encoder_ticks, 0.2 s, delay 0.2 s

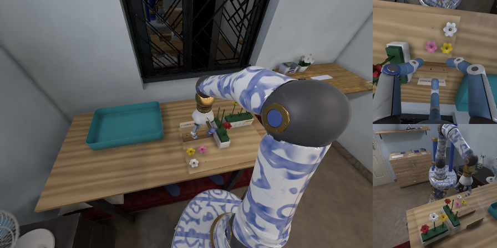R joints 2 14 24 109 -7 58 -58, 448 126 180, 0 0 -100, 13 99 0, 54, tips 0 -35 147, 30 18 147, -30 18 147. Torso joints 475. Base. Camera 18 158 717, 66 6 -75, 9 -100 0
2075,2213,2317,3287,1968,2705,1388,54,0,-35,147,30,18,147,-30,18,147,475,0,0,2048

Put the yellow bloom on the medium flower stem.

2006,2234,2300,3321,1963,2651,1631,54,0,-35,147,30,18,147,-30,18,147,475,0,0,2048
